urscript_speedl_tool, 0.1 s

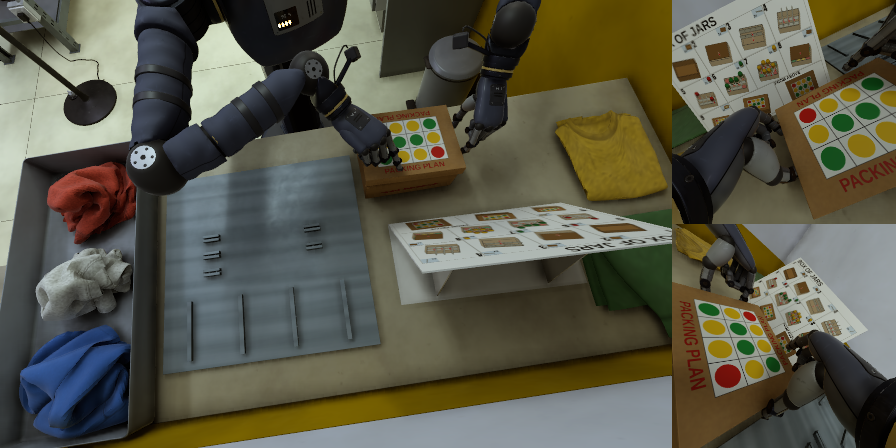R 56 609 327, 21 95 -22, 78 -30 -56, 69, tips 15 -11 123, 16 104 124, 6 44 74, -10 41 66, -22 39 60. L 244 636 388, -29 96 -7, -15 3 99, 36, tips 11 -12 125, 13 -82 125, 6 -44 73, -10 -40 64, -21 -39 58. Base. Camera 733, -5 96 28, 100 6 0

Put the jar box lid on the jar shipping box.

speedl(in_tool([-0.007, -0.013, 0.044, 0.04, 0.23, 0.08]), a=5) # right
rq_move(112) # right
set_thumb([0.000, 0.000, 0.000]) # right
set_index([0.000, 0.000, 0.000]) # right
set_middle([0.000, 0.000, 0.000]) # right
set_ring([0.000, 0.000, 0.000]) # right
set_little([0.000, 0.000, 0.000]) # right
speedl(in_tool([0.000, 0.001, 0.014, -0.18, -0.14, -0.09]), a=5) # left
rq_move(153) # left
set_thumb([0.000, 0.000, 0.000]) # left
set_index([0.000, 0.000, 0.000]) # left
set_middle([0.000, 0.000, 0.000]) # left
set_ring([0.000, 0.000, 0.000]) # left
set_little([0.000, 0.000, 0.000]) # left
set_base([0.000, 0.000, 0.00])
